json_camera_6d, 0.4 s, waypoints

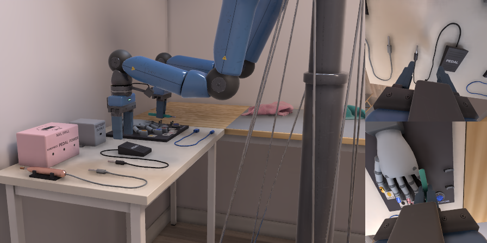R -92 -28 1676, -8 97 23, 34 -19 92, 10. L -188 36 1257, 0 98 21, 33 -20 92, 60. Base. Camera 387, 0 -98 -21
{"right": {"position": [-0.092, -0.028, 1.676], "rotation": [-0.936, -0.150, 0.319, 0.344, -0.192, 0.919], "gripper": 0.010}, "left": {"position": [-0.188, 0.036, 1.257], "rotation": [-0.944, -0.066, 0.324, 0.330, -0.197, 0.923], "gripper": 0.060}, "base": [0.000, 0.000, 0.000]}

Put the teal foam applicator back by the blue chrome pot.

{"right": {"position": [-0.068, -0.023, 1.743], "rotation": [-0.940, -0.099, 0.328, 0.341, -0.195, 0.920], "gripper": 0.000}, "left": {"position": [-0.187, 0.037, 1.257], "rotation": [-0.944, -0.065, 0.324, 0.330, -0.197, 0.923], "gripper": 0.060}, "base": [0.000, 0.000, 0.000]}
